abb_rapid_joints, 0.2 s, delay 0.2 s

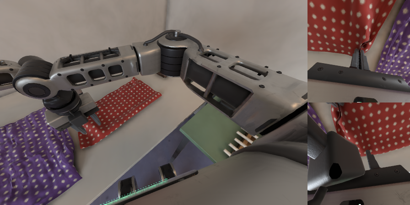R joints 86 -11 -91 83 86 -89 71, 340 142 867, 1 0 -100, 39 -92 1, 42. L joints 98 45 -112 99 93 -72 -105, 457 213 829, 0 0 -100, -39 92 0, 3. Torso joints 347. Base. Head -17 52. Camera 112 -22 1213, 59 -18 -78, -30 -96 0
T_ROB_R: MoveAbsJ [86.5,-11.1,-91.4,82.6,86.3,-89.1,70.8], vmax, fine, tool0;
T_ROB_R: g_MoveTo 42.2;
T_ROB_L: MoveAbsJ [97.7,44.9,-112.3,98.8,93.1,-72.3,-104.8], vmax, fine, tool0;
T_ROB_L: g_MoveTo 3.0;
Set_torso [346.6];
Set_base [0.0,0.0,0.0];
Set_head [-17.2,51.6];

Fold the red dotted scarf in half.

T_ROB_R: MoveAbsJ [84.1,-16.7,-92.9,79.2,84.8,-87.8,73.2], vmax, fine, tool0;
T_ROB_L: g_MoveTo 4.2;
